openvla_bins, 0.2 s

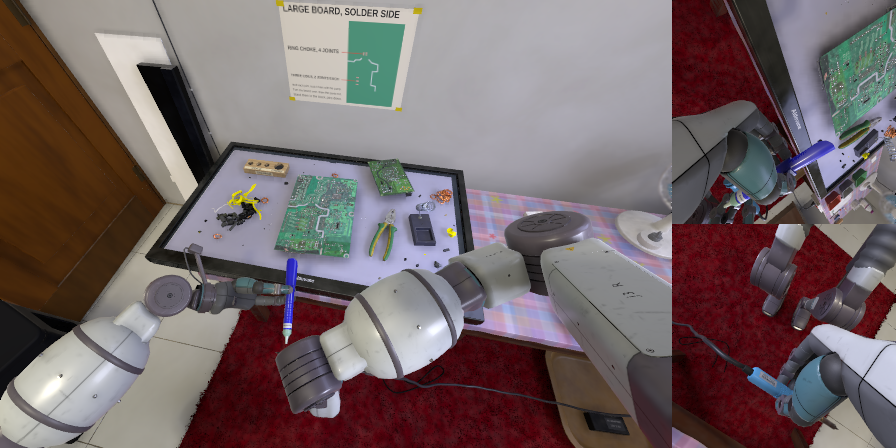R -8 336 631, 11 -4 99, -8 100 5, 13, tips 17 43 152, 29 74 154, 6 77 155. L -123 167 661, 100 -2 1, 0 -40 -92, 19, tips 22 -39 153, 30 -79 154, 6 -77 155. Base. Head 0 52. Camera 1315, 0 -62 -78

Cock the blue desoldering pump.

114 152 146 127 127 131 0 129 128 128 128 128 128 128 128 128 138 150 133 108 130 129 9 128 128 128 128 128 128 128 128 128 128 128 128 128 128
